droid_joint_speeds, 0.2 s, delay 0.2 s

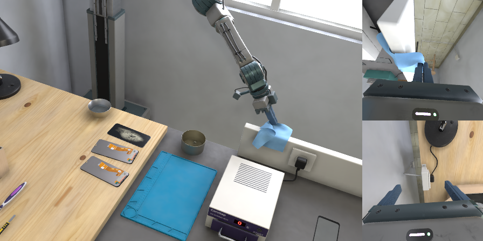R joints 48 0 68 0 -115 0, 724 -239 284, 0 0 -100, 0 100 0, 110. L joints 10 59 37 31 -50 60, 352 972 125, -1 58 -82, -100 -1 0, 2. Torso joints 919. Camera 1561 995 1060, -73 -23 -65, -37 92 9

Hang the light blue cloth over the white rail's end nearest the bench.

[0.00, 0.00, 0.00, 0.00, 0.00, 0.00, 0.00, 0.00, 0.00, 0.00, 0.00, 0.00, 0.00, 0.80, 0.000]
